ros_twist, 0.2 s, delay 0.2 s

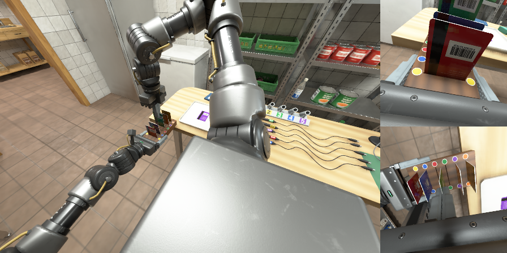R 420 -410 124, 0 0 -100, 0 -100 0, 0. L 421 -374 17, 1 -97 -25, -100 -1 0, 88. Camera 86 -73 500, 31 -63 -71, -90 -44 0

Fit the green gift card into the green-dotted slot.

right_twist: {linear: {x: 0.000, y: -0.004, z: -0.017}, angular: {x: 0.00, y: 0.00, z: 0.00}}
right_gripper: {position: 0.000}
left_twist: {linear: {x: 0.000, y: 0.000, z: 0.000}, angular: {x: 0.00, y: 0.00, z: 0.00}}
left_gripper: {position: 0.078}
